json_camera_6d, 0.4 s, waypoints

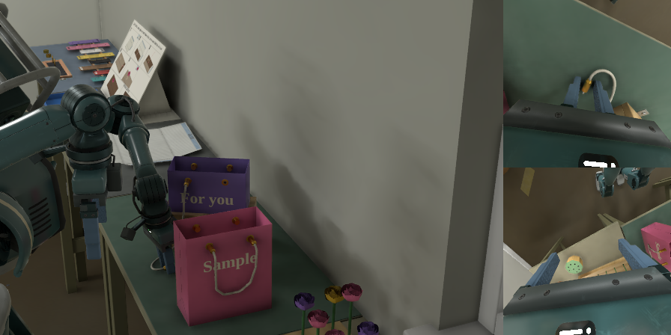R -244 103 1316, 0 91 40, -9 -40 91, 110. L -199 232 1977, 13 88 46, -49 -35 80, 25. Base. Camera 1884, 0 -91 -40
{"right": {"position": [-0.244, 0.103, 1.316], "rotation": [-0.996, 0.038, -0.077, -0.086, -0.403, 0.911], "gripper": 0.110}, "left": {"position": [-0.199, 0.232, 1.977], "rotation": [-0.863, 0.331, -0.382, -0.488, -0.347, 0.801], "gripper": 0.025}, "base": [0.000, 0.000, 0.000]}

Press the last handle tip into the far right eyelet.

{"right": {"position": [-0.244, 0.103, 1.316], "rotation": [-0.996, 0.038, -0.077, -0.086, -0.403, 0.911], "gripper": 0.110}, "left": {"position": [-0.199, 0.234, 1.978], "rotation": [-0.862, 0.331, -0.384, -0.489, -0.346, 0.801], "gripper": 0.000}, "base": [0.000, 0.000, 0.000]}
